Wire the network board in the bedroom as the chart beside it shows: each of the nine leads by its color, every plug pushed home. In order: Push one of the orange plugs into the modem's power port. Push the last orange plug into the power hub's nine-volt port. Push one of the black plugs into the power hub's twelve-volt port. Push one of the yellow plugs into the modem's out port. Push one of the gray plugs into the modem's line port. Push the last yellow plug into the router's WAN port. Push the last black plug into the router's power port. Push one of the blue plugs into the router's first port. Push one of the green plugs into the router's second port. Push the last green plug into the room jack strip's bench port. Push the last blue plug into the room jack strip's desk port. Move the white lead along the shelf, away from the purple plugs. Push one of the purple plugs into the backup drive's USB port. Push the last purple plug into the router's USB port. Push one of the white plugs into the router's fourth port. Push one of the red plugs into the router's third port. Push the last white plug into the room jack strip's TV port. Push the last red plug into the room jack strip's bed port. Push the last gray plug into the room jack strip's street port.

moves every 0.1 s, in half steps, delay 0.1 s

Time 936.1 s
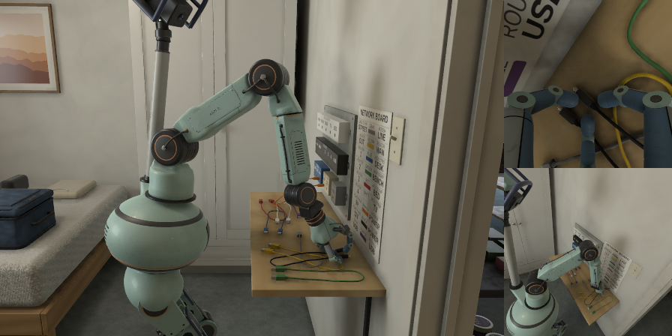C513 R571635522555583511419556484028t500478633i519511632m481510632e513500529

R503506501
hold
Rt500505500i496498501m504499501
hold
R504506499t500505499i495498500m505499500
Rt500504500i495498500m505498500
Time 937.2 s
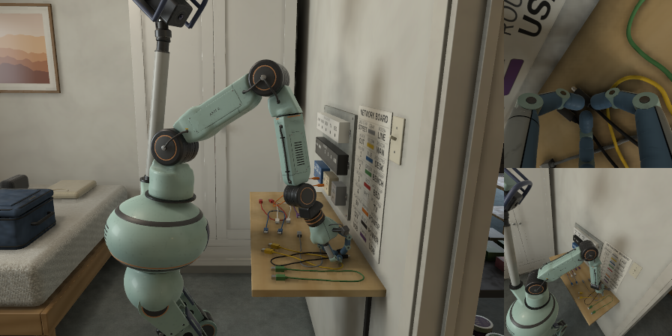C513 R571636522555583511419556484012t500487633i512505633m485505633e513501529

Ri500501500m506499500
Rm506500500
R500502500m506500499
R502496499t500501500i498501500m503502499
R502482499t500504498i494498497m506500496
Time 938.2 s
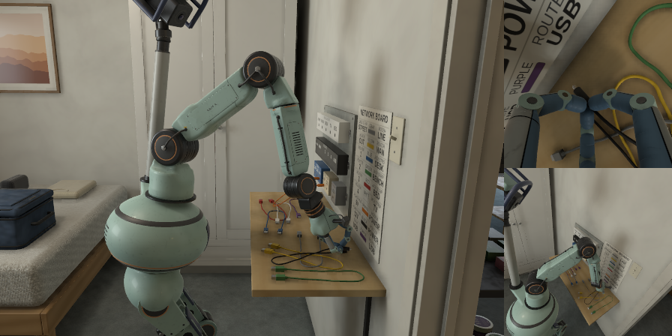C513 R571628522555583511419556484004t500489630i510504632m491503633e509494531

R500490500t500503499i491496494m510496493
Rt500503499i490496493m511496493
R500500500t500504499i489496493m511496492
Rt500504498i488496492m512495491
Rt500505497i487495491m513495490
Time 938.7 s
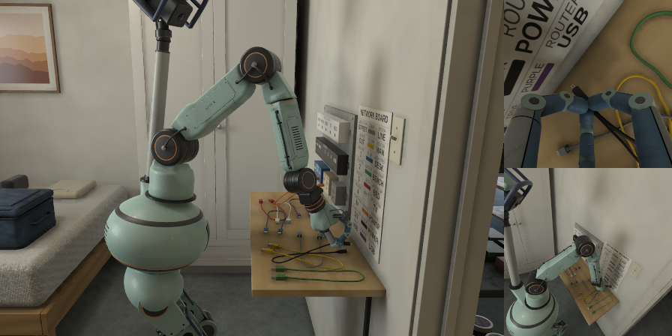C513 R571625522555583511419556484002t500492630i509503632m492502633e507492531

Rt500505497i486495490m514494489
R496490501500502500500t500506497i486494490m515494489
R487468502498508501500t500506496i485494488m515493488
R476438504497514502500t500507496i484493488m516493487
R470406505497520502500t500508495i483493487m517492486
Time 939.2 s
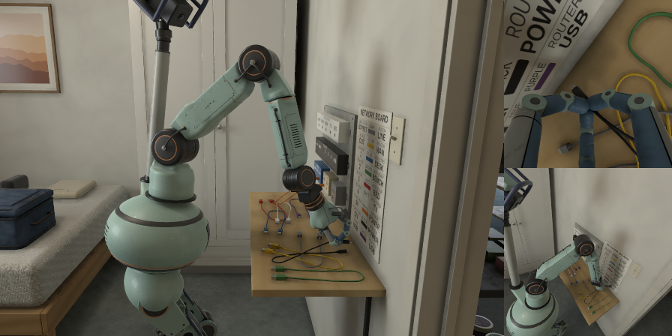C513 R569622522555583509418556485001t500492630i509503633m492502633e505489533

R471390507496524501500i483493486m518492485
R475380509493528500500t500509494i482492485
R481380510491528497500i481492484m519491483
R483378511491528494500t500510493i481491483m520491482
R485380510493530493500
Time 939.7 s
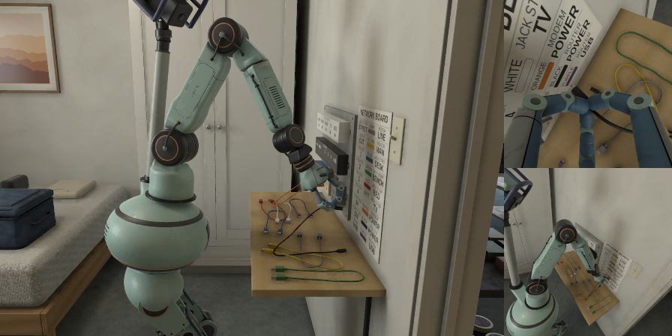C513 R563593523556582492417556501001t500493630i509503633m492503634e480470546

R485382510492530491500
R486380512491528489500
R485380510489530488500
R482380509491530487500
R482380509491530487500
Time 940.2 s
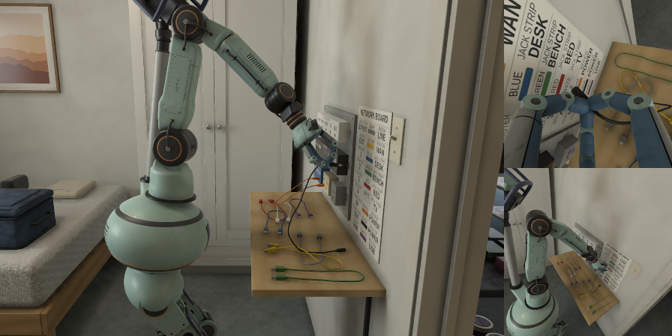C513 R558560525558575470426565518001t500493630i509503633m492503633e452461554

R481378510491530487500
R478378510490528485500
R475380509492528484500
R472382509492528484500
R472388509492526484500
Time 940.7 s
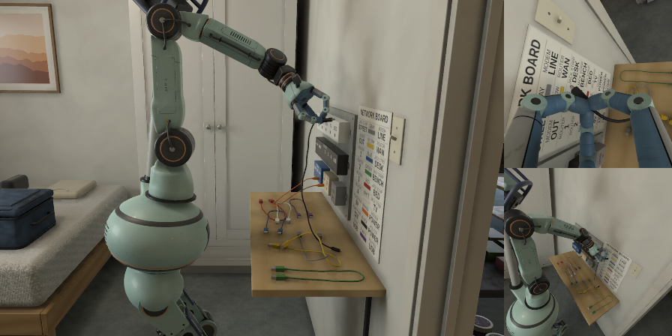C513 R552527527557564449442576530001t500493630i509503633m492503633e433460553

R471396507492522484500
R470406505493518486500
R469416504494516487500
R469428504496512486500
R473438503497508488500
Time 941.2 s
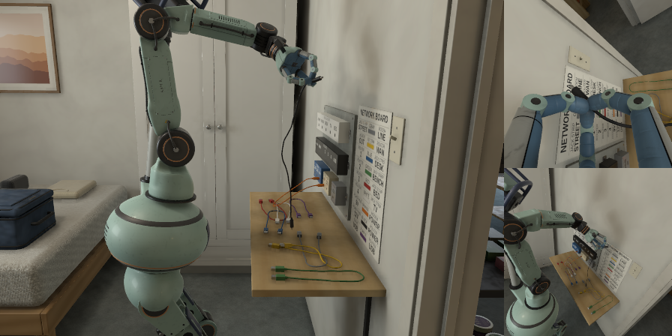C513 R544501529554553435459584535001t500493630i509503633m492503633e425461548

R476450504498506489500
R481460503499506491500
R484470501499504491500
R488480501
R493488500
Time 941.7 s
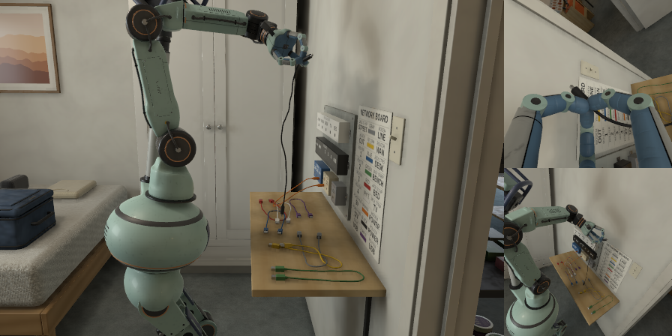C513 R538487529556546431470589535001t500493630i509503633m492503633e420462544

R497494499499500498500
hold
hold
hold
hold
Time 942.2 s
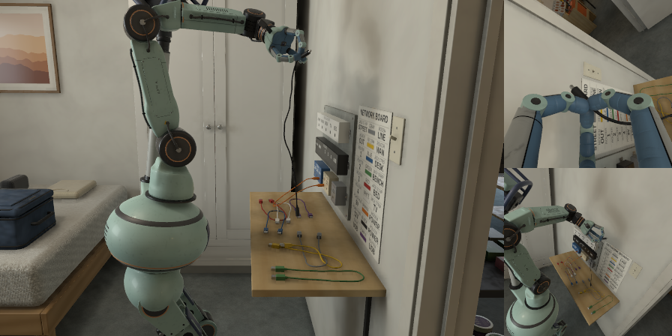C513 R537486529556545431471589535001t500493630i509503633m492503633e419463544

hold
hold
hold
hold
hold
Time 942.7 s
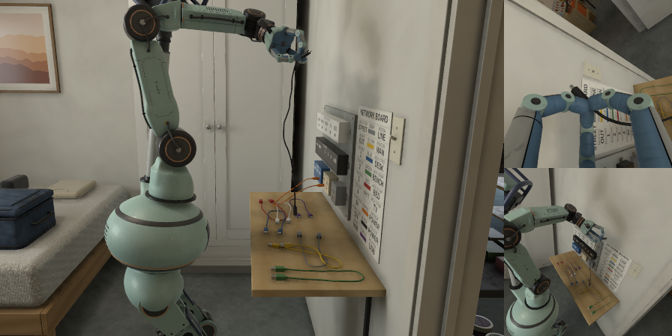C513 R537486529556545431471589535001t500493630i509503633m492503633e419463544

hold
hold
hold
hold
hold
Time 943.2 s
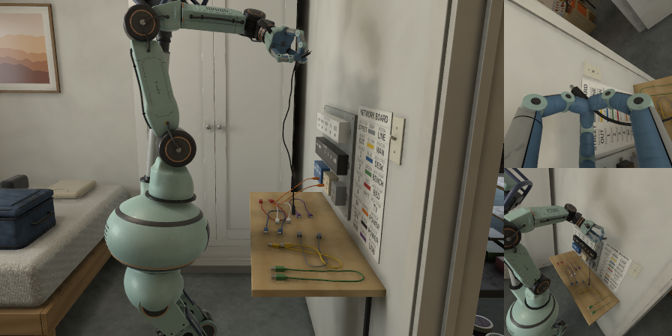C513 R537486529556545431471589535001t500493630i509503633m492503633e419463544

hold
hold
hold
hold
hold
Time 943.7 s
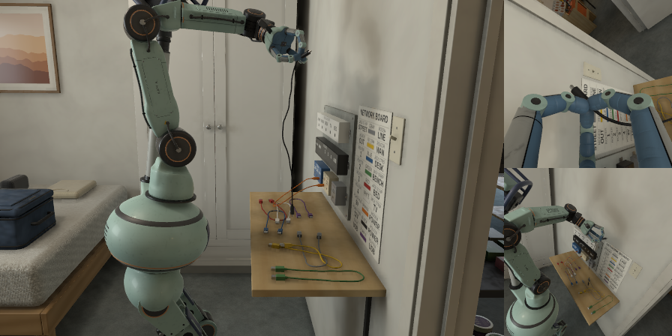C513 R537486529556545431471589535001t500493630i509503633m492503633e419463544

hold
hold
hold
hold
hold
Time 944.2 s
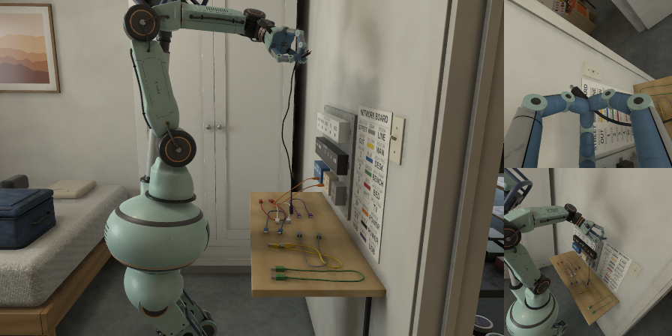C513 R537486529556545431471589535001t500493630i509503633m492503633e419463544

hold
hold
hold
hold
hold
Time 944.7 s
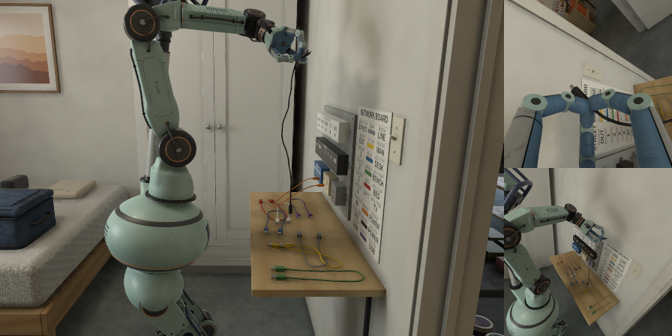C513 R537486529556545431471589535001t500493630i509503633m492503633e419463544

hold
hold
hold
hold
hold
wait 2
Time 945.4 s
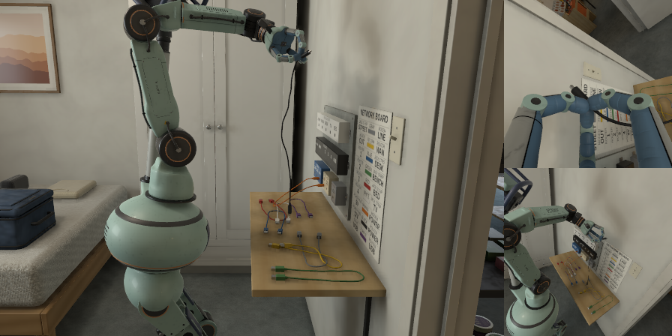C513 R537486529556545431471589535001t500493630i509503633m492503633e419463544

hold
R489520512
R478544524
R466570535
R458590542
R466604535
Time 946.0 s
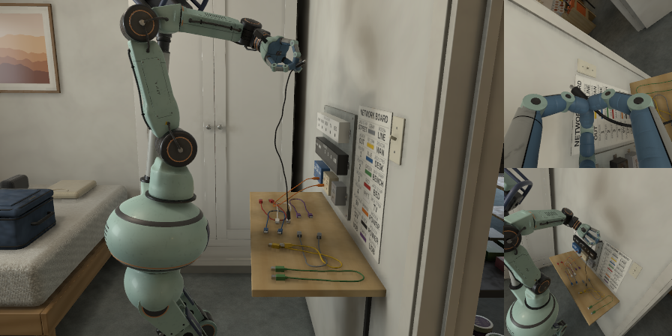C513 R532495534557545431471589534001t500493630i509503633m492503633e418463539

R478612529
R485604546
R486596569
R486584584
R483580590
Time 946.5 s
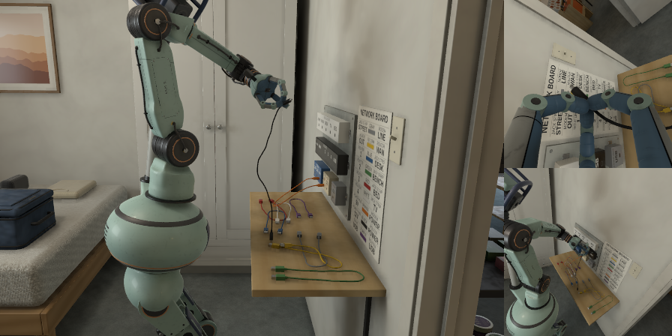C513 R525522546557544431472590534001t500493630i509503633m492503633e429462537

R483580593
R484578592
R489582591
R495586587
R503592584
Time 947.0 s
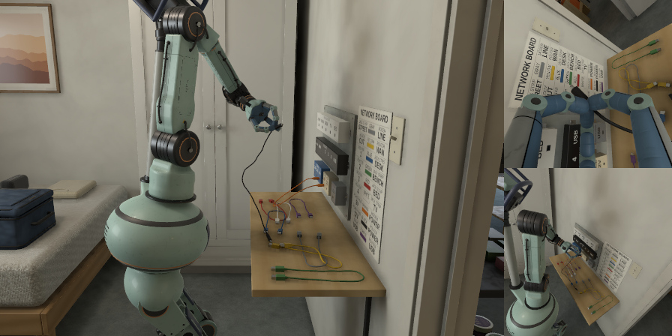C513 R521543571557544430472590534001t500493630i509503633m492503633e451461556

R508592581
R511592579
R513594578504498502500
R520592573505490504500
R529592565507480507500
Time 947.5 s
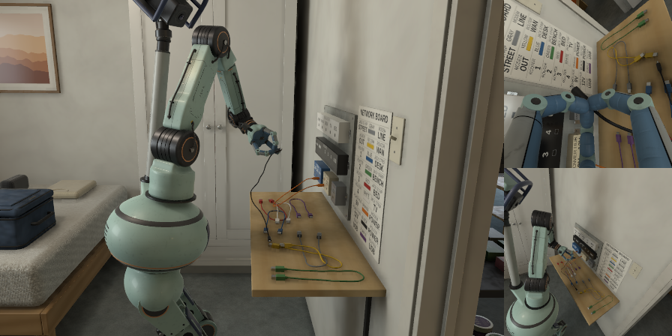C513 R523568592556545430471589534001t500493630i509503633m492503633e467472586

R545586547512462514500
R558576529515448519500
R561570524513440520500
R563568526510440519500
R565568529509440521500
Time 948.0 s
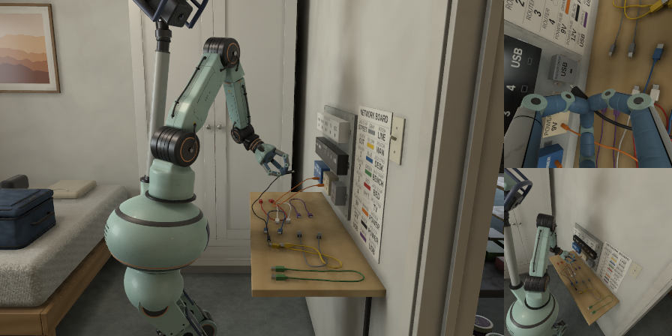C513 R535591605570557457450582527000t500493630i509503633m492503633e475479594

R570562530509442521500
R579552532508448516500
R584542533507458510500
R573524524503474505500
R555506511
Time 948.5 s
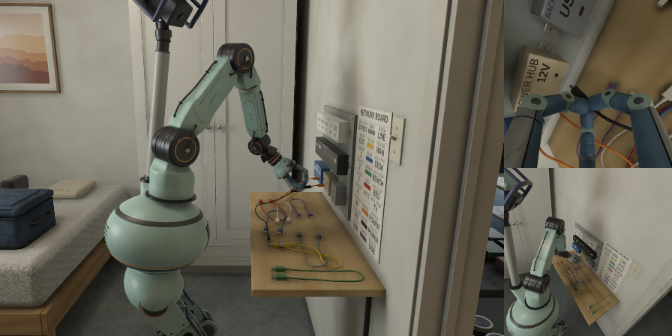C513 R555608615571570495430571504000t500493630i509503633m492503633e488484591

R530496502502496499500
R512496499
hold
hold
hold
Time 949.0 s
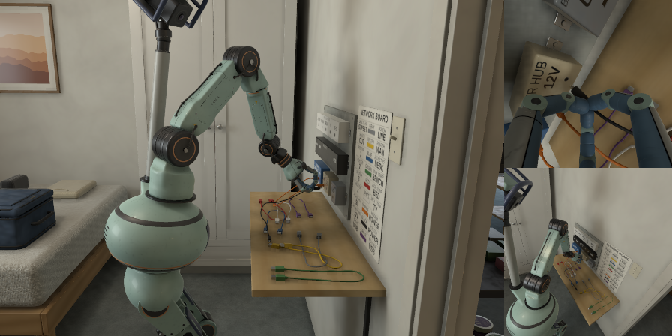C513 R562609616571571499429571501000t500493630i509503633m492503633e491486589

R504500499501500504500
R510500501500500507500
R513500501501500509500
R513500501501500509500
R510498501
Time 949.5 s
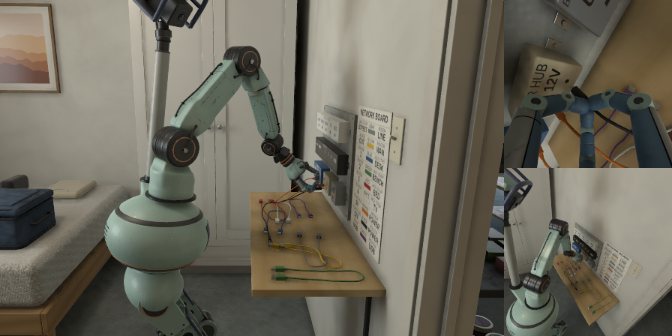C513 R564609616568574499427568501000t500493630i509503633m492503633e492486588

R507498500
R506500498
R506500498
R507500500
R506500501
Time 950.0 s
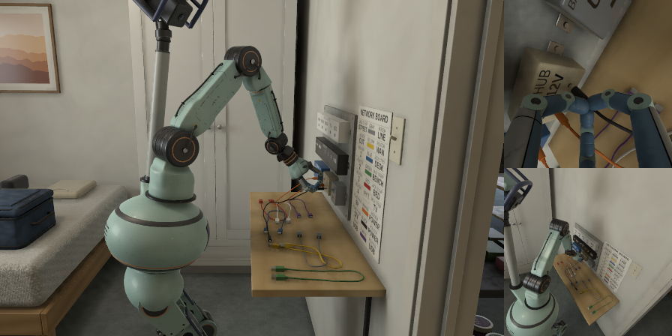C513 R566609616566575499425566501000t500493630i509503633m492503633e493486587

hold
hold
hold
hold
R502500499
hold
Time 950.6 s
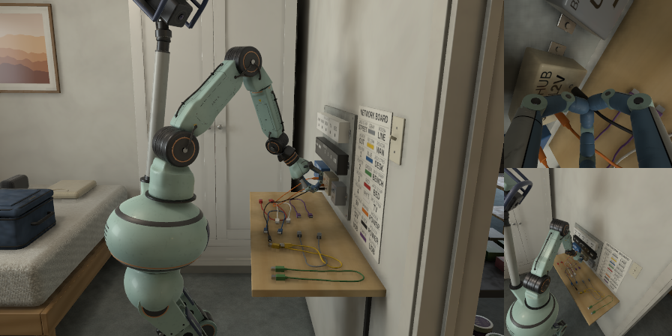C513 R567609616566575499425566501000t500493630i509503633m492503633e493486587

hold
R507500500
R509500499
R512498499
R514498500
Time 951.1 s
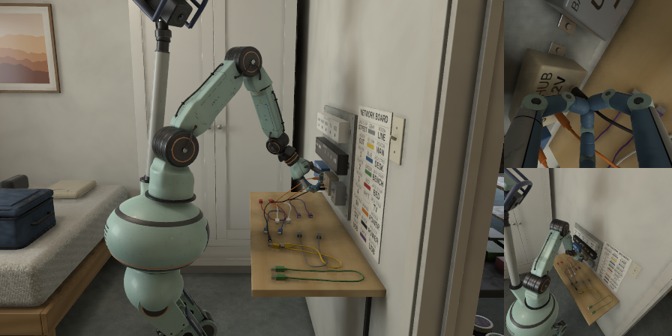C513 R567609616566575499425566501000t500493630i509503633m492504633e493486587

R516498499
R519498500i480490483
R522498500
R523500499t500508494
hold
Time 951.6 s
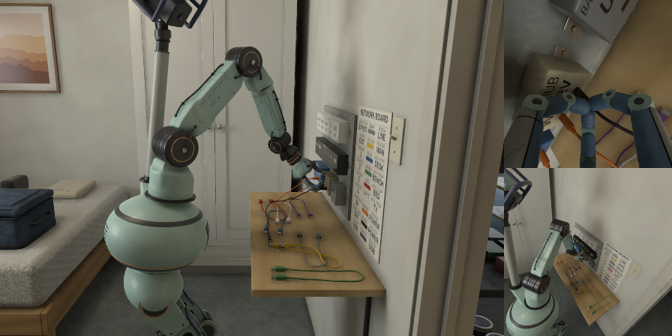C513 R569608616566575499425566501000t500495630i509504634m492505633e494487587

hold
hold
hold
R506502498
R499502498
R494502499m520488482
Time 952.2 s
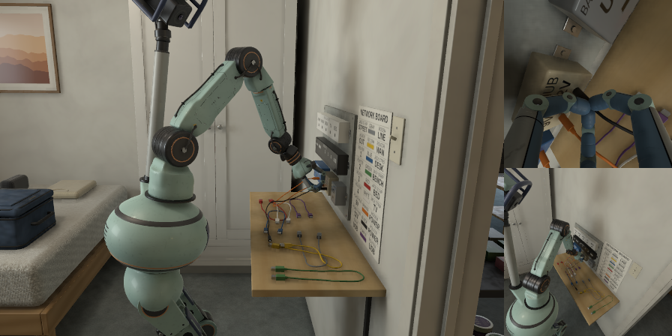C513 R569608616566575499425566501000t500494630i509504634m492505633e494487587

R492502498
Rt500509493
Rt500510493
hold
Ri480491482m521490482
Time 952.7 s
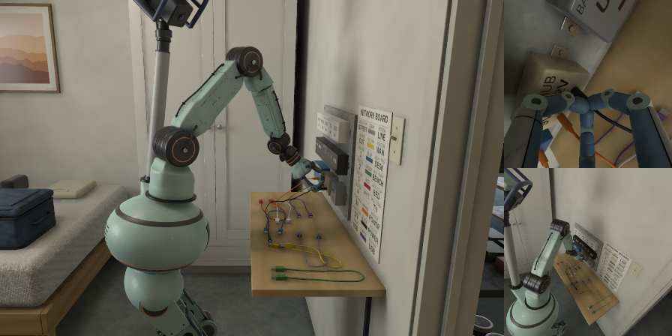C513 R569609616566575499425566501000t500493631i508502634m492503634e493486587

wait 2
Rt500511492m521490481
hold
Rt500505495i487495487m514494487
Rt500494500i500503495m500502495
Rt500486503i509508498m490508498
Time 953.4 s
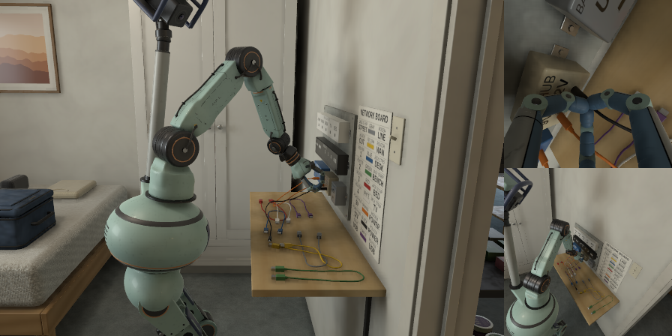C513 R568609616566575499425566501000t500493631i508502634m492503634e493486587

Rt500486503i511510499m488509499
Rt500490502i511508502m488508502
Ri505503501m494503501
Rm499501501
hold
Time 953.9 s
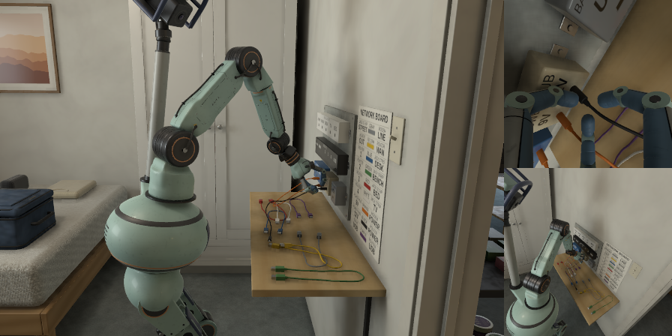C513 R568609616566575499425566501029t500478633i519511632m480511633e493486587

hold
R496498501
R478486500
R459468496498498501500
R444452477493484504500
R441444458487468509500
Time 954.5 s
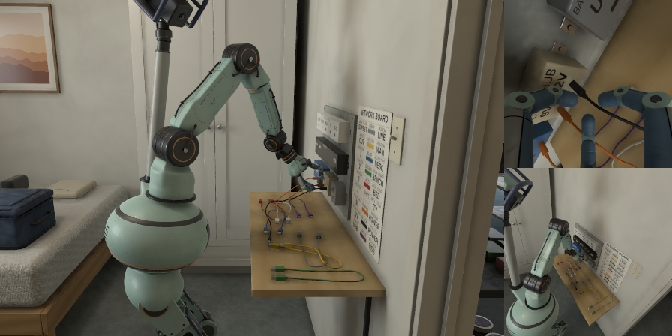C513 R563605616566575499425566500029t500478633i519511632m481511633e490483586

R451450441481456515500
R464466435479446519500
R472480437481442518500
R477488441482442517500
R480498444484442515500
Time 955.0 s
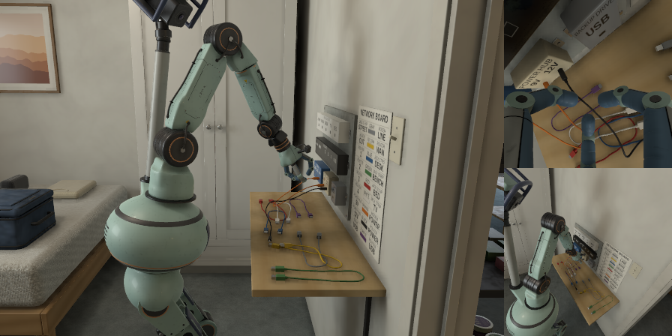C513 R551594602554583513426554459028t500478633i519511632m481511633e476469569

R482506447487440513500
R483512449491438511500
R485514452494438509500
R486516454494436506500
R489518454493436504500
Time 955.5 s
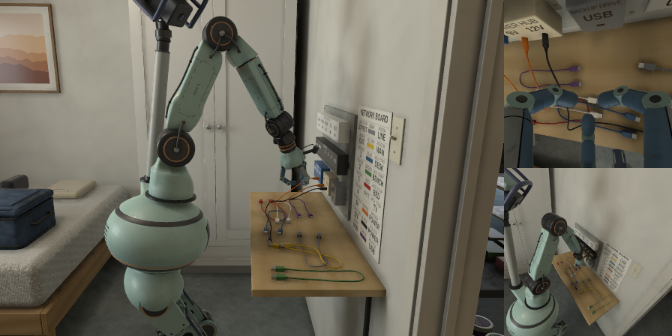C513 R545595588532590529457541420028t500478633i519511632m481511633e475468560

R489518454492436503500
R486520454492436503500
R485522455494438502500
R487522456495438503500
R487522456493438504500
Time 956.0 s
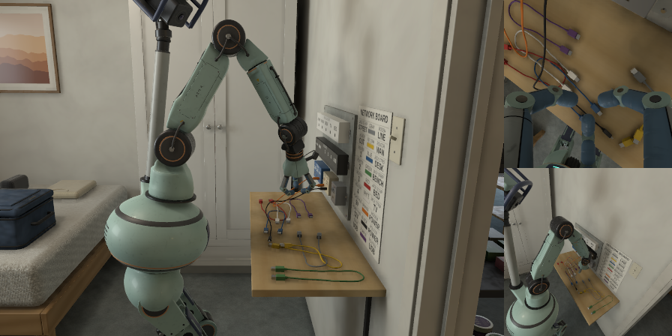C513 R541600576510593537510536407028t500478633i519511632m481511633e484471555

R487524456493438504500
R489524454493438504500
R491526453494436506500
R493528454494438506500
R495530456496438508500
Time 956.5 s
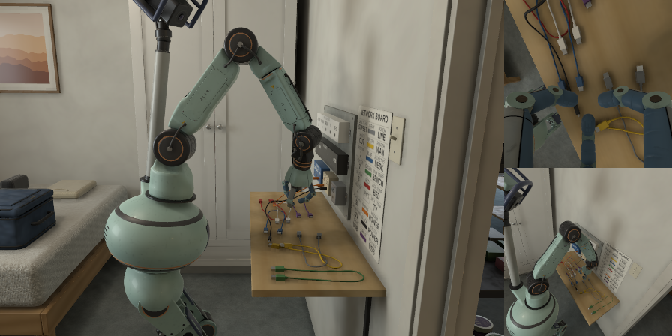C513 R537607564486594531560533427028t500478633i519511632m481511633e494478551

R497534456497436509500
R499538455497438509500
R502540456497438509500
R506544458496440512500
R510548460496440515500
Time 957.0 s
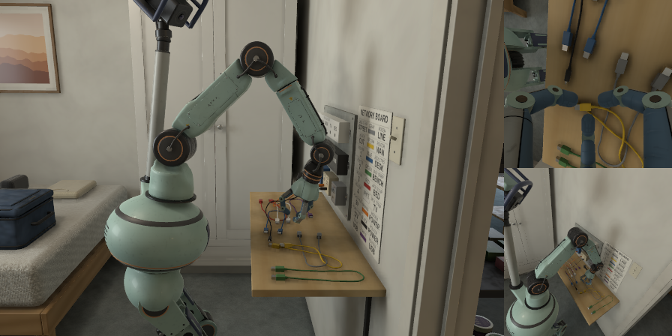C513 R536616551465593514588538471028t500478633i519511632m481511633e506488549

R512550463497444517500
R512542471497458514500
R508530480499472510500
R503516491499486506500
R501504497498496501500
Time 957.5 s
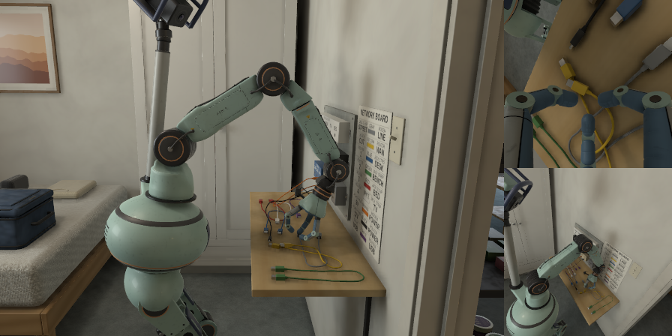C513 R538627541451587495586549510028t500478633i519511632m481511633e517502549

hold
hold
R486508500500510500500
R472518497501518502500
R472528494501514502500
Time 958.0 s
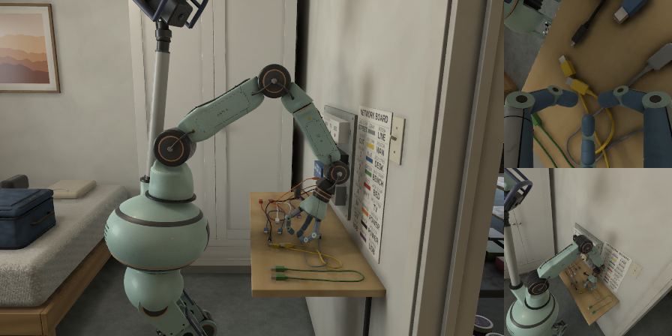C513 R537628541450587494586550509028t500478633i519511632m481511633e518503549

R482534498500506500500
R490530499
R496520501
R497510499
hold
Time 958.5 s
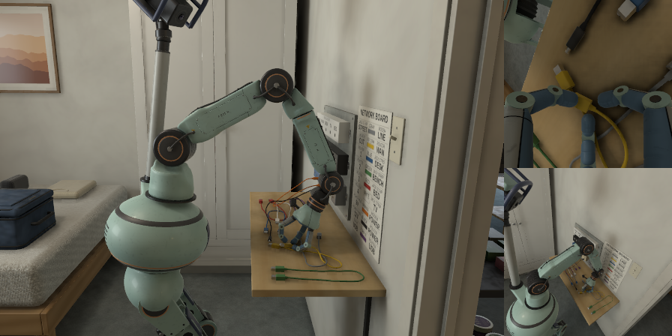C513 R532635541450586498586550504028t500478633i519511632m481511633e520506548

R498504501
hold
Rm499501500
hold
hold
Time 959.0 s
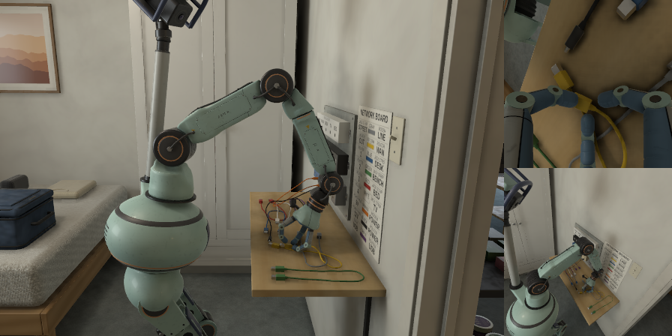C513 R533635541450587497587550504028t500478632i519511632m481510632e520506548

Rm499501501
Rt500501500
Rt500504500i497498500m502500501
R500504500t500505500i496498500m503499501
R500506500i496498500
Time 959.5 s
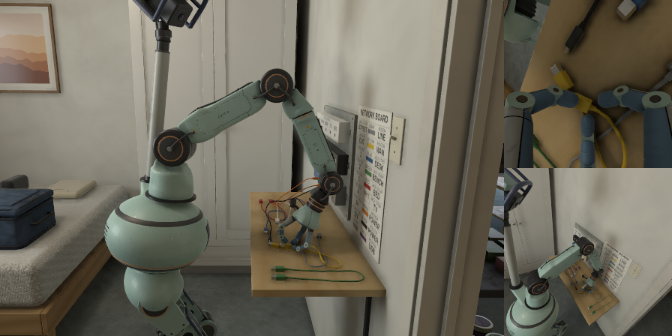C513 R532635541450587497586550504027t500479632i519511632m481510632e520506548

R501506502t500503500i496498500m504498500
R503508501t500503501i496497500m505498500
R503508501i496497500
R503510501t500503501i496497500m505499500
Rt500503501i496498500m505499500
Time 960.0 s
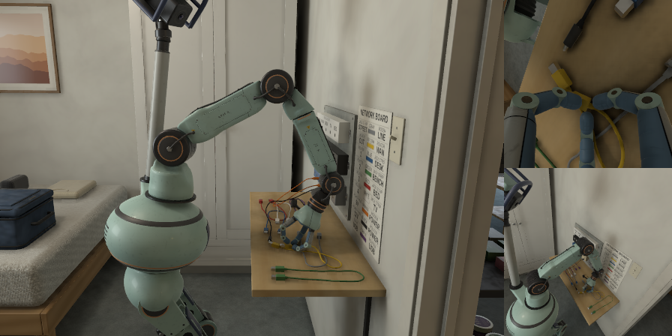C513 R533636540450586497586550503017t500483632i513507633m484507633e520507548

R501510502i496498500m505499500
Ri495498500m505499500
Rt500503501i499500500m506499500
R498504501t500499501i499500500m502501500
R498498501t500504498i494497495m507498495
